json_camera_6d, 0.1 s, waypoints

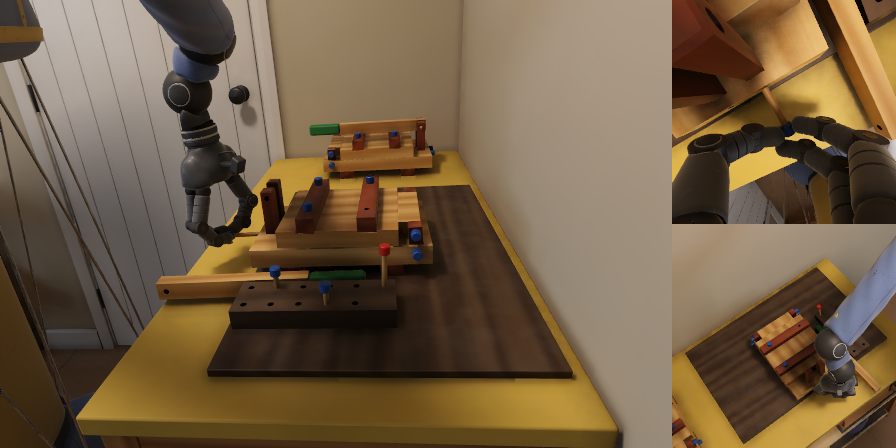R -195 24 831, 17 91 39, -61 41 -68, 0, tips 0 -10 158, 15 18 160, -15 1 158. Base. Camera 394, -8 -91 -40
{"arm": {"position": [-0.195, 0.024, 0.831], "rotation": [0.775, 0.118, -0.620, -0.608, 0.407, -0.682], "gripper": 0.000, "thumb": [0.000, -0.010, 0.158], "index": [0.015, 0.018, 0.160], "middle": [-0.015, 0.001, 0.158]}, "base": [0.000, 0.000, 0.000]}

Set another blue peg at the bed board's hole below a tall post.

{"arm": {"position": [-0.192, 0.027, 0.832], "rotation": [0.783, 0.114, -0.611, -0.598, 0.408, -0.690], "gripper": 0.001, "thumb": [0.000, -0.002, 0.153], "index": [0.015, 0.005, 0.154], "middle": [-0.015, -0.004, 0.155]}, "base": [0.000, 0.000, 0.000]}
